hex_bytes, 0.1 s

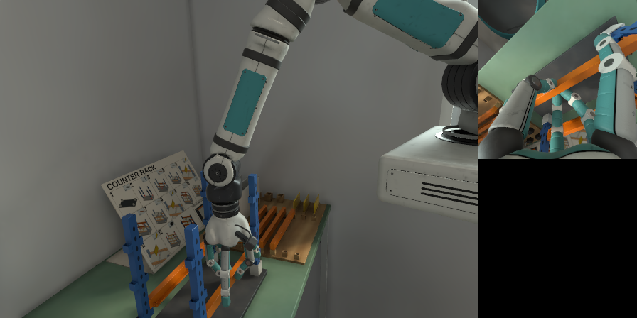R -39 436 603, 2 100 -3, -92 3 40, 10, tips 0 -14 146, 89 -29 145, 7 10 146, -7 10 146, -90 -29 145. Base. Camera 1368, -1 26 96, 100 5 0

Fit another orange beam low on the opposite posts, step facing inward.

80480381D800800800FFF800800800800800800800800800800800800800800800800800800
